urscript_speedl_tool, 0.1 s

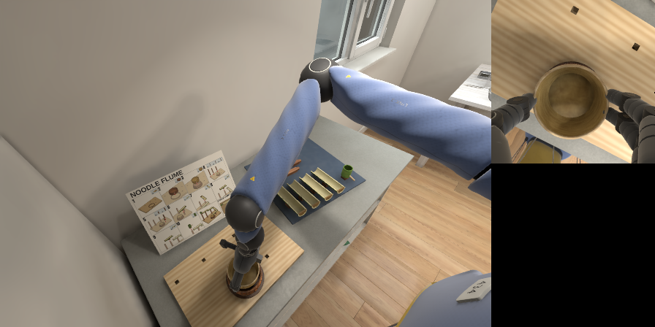R -57 788 297, -13 99 6, 40 0 92, 103, tips 0 -67 176, 15 58 178, -15 58 178. Base. Camera 1678, -5 69 72, 100 7 0

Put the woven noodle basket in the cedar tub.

speedl(in_tool([-0.005, 0.000, 0.039, 0.00, 0.00, 0.00]), a=5)
rq_move(108)
set_thumb([0.000, 0.000, 0.000])
set_index([0.000, 0.000, 0.000])
set_middle([0.000, 0.000, 0.000])
set_base([0.000, 0.000, 0.00])
